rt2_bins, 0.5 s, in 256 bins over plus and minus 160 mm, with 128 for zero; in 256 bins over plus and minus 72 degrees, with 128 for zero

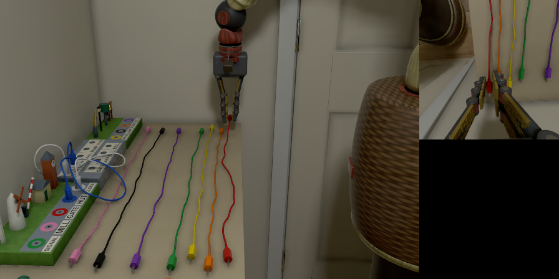R 515 -237 62, 1 -7 -100, 99 13 0, 13. Base. Camera 343 902 433, 19 -91 -36, -98 -20 -1

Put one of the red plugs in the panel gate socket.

0 176 199 170 165 132 99 254 128 128 128
